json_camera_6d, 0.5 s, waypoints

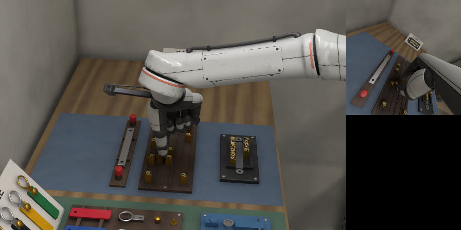R -20 67 1326, -2 84 54, 16 -53 83, 6, tips 21 47 176, 22 86 178, 9 62 106, -14 57 94, -30 55 84. Base. Camera 799, 3 -86 -51
{"arm": {"position": [-0.020, 0.067, 1.326], "rotation": [-0.988, -0.102, 0.120, 0.156, -0.528, 0.835], "gripper": 0.006, "thumb": [0.021, 0.047, 0.176], "index": [0.022, 0.086, 0.178], "middle": [0.009, 0.062, 0.106], "ring": [-0.014, 0.057, 0.094], "little": [-0.030, 0.055, 0.084]}, "base": [0.000, 0.000, 0.000]}

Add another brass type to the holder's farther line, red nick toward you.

{"arm": {"position": [-0.028, 0.073, 1.333], "rotation": [-0.989, -0.095, 0.117, 0.150, -0.535, 0.832], "gripper": 0.006, "thumb": [0.021, 0.047, 0.176], "index": [0.022, 0.086, 0.178], "middle": [0.009, 0.062, 0.106], "ring": [-0.014, 0.057, 0.094], "little": [-0.030, 0.055, 0.084]}, "base": [0.000, 0.000, 0.000]}
